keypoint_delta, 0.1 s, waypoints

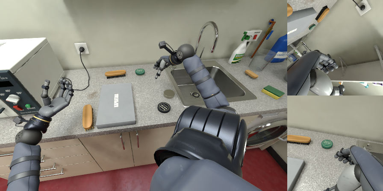R 74 402 618, -49 87 0, 2 1 100, 86, tips 15 -3 124, 21 97 126, 4 98 126, -12 98 122, -27 95 107. L -358 312 400, 19 -86 47, -36 -50 -78, 45, tips 15 -17 124, 21 -77 126, 4 -77 125, -12 -78 122, -28 -80 109. Camera 566, 0 69 72, 100 0 0

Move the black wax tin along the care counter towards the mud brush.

R561546483550514483494505486t500498500i500501500m500501500r500501500l499504499 L500499499498499497501504504t500500500i500500500r500500500l500500500
